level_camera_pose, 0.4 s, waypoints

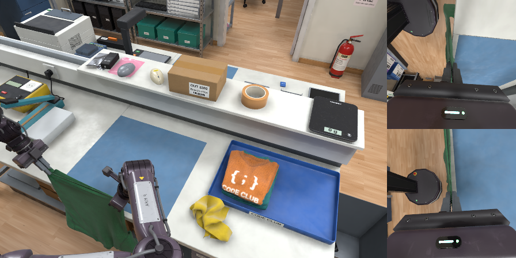R -277 862 482, -45 88 18, 40 1 92, 3. L -577 860 613, 44 88 -20, 40 1 92, 3. Base. Camera 975, -1 72 70, 100 1 0
R431715370455588518540501592003 L356715403544588480540501592003 B500500500

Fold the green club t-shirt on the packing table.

R437720384457588519540500592004 L361720417542589481540500592005
